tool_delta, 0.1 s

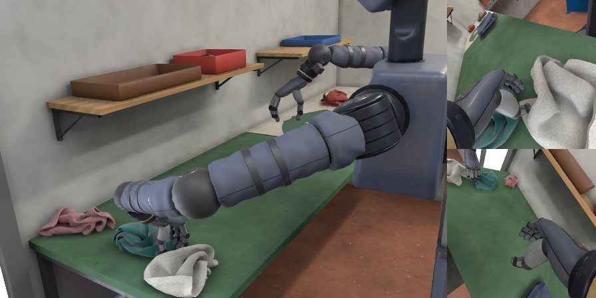R 195 364 1375, 0 100 0, -100 0 5, 52, tips 15 13 125, 21 81 126, 4 80 125, -12 81 122, -27 83 110. L -169 621 1002, 0 100 0, -70 0 -71, 36, tips 15 -23 124, 21 -73 125, 4 -74 125, -12 -74 122, -27 -76 109. Base. Camera 647, -2 32 95, 100 5 0

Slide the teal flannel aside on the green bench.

R500500500500500500501t500500500m500500500r500500500l500500500 L500500503500500500502t500502500i500500501m500501500r500499500l500499500 B500500500
